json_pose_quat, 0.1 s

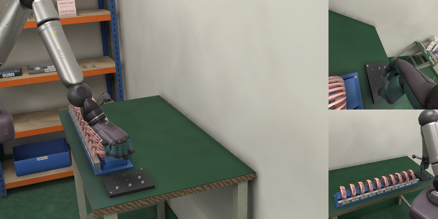R 355 -363 848, -1 2 -100, 42 -91 -2, 5, tips 17 32 106, 18 62 108, 6 44 74, -9 40 66, -21 39 59. Base. Camera -249 -1376 1408, 58 74 -32, 77 -63 -5
{"arm": {"position": [0.355, -0.363, 0.848], "rotation": [0.009, -0.977, -0.214, 0.002], "gripper": 0.005, "thumb": [0.017, 0.032, 0.106], "index": [0.018, 0.062, 0.108], "middle": [0.006, 0.044, 0.074], "ring": [-0.009, 0.040, 0.066], "little": [-0.021, 0.039, 0.059]}, "base": [0.000, 0.000, 0.000]}

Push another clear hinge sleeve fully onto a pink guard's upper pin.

{"arm": {"position": [0.379, -0.416, 0.813], "rotation": [0.004, -0.977, -0.213, 0.002], "gripper": 0.006}}
